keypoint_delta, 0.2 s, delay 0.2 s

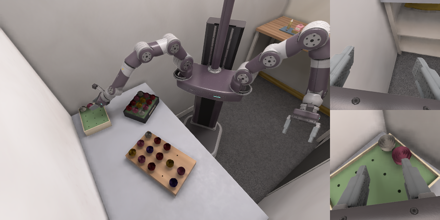R -504 782 718, -82 58 5, 6 0 100, 52. L 606 728 421, -37 65 -66, -62 35 70, 94. Base. Camera 904, -4 77 64, 100 5 0

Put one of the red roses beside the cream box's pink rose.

R579489453510502474492502474 L500500500500500500500500499 B500500500
